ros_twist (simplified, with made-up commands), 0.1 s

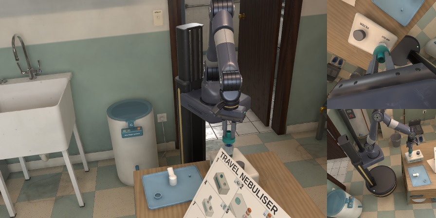R 438 -239 182, 0 0 -100, -86 -50 0, 21. Base. Camera 1190 -926 834, -78 42 -47, 51 86 -7

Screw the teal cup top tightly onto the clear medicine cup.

twist: {linear: {x: -0.007, y: 0.005, z: -0.025}, angular: {x: 0.00, y: 0.00, z: 0.00}}
gripper: {position: 0.000}
cmd_vel: {linear: {x: 0.000, y: 0.000}, angular: {z: 0.00}}
